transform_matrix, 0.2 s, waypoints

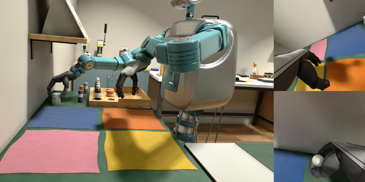R 703 -36 847, 16 47 -87, 94 -34 -1, 40, tips 15 18 125, 21 74 125, 4 74 125. L 402 203 930, 0 0 -100, -82 -57 0, 60, tips 15 -10 124, 21 -85 125, 4 -84 125. Base. Camera 570 1006 1131, -24 -94 -22, -97 23 9
right matrix: 0.297 0.941 0.164 0.703 0.816 -0.340 0.468 -0.036 0.496 -0.005 -0.868 0.847; gripper: 0.040; thumb: 0.015 0.018 0.125; index: 0.021 0.074 0.125; middle: 0.004 0.074 0.125
left matrix: 0.572 -0.820 0.000 0.402 -0.820 -0.572 0.002 0.203 -0.002 -0.002 -1.000 0.930; gripper: 0.060; thumb: 0.015 -0.010 0.124; index: 0.021 -0.085 0.125; middle: 0.004 -0.084 0.125
base: 0.000 0.000 0.000

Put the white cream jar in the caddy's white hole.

right matrix: 0.294 0.940 0.171 0.703 0.814 -0.340 0.471 -0.036 0.501 0.000 -0.866 0.847; gripper: 0.032; thumb: 0.015 0.022 0.125; index: 0.021 0.069 0.125; middle: 0.004 0.069 0.125
left matrix: 0.567 -0.824 -0.004 0.402 -0.824 -0.567 0.001 0.203 -0.003 0.003 -1.000 0.930; thumb: 0.015 -0.009 0.124; index: 0.021 -0.084 0.125
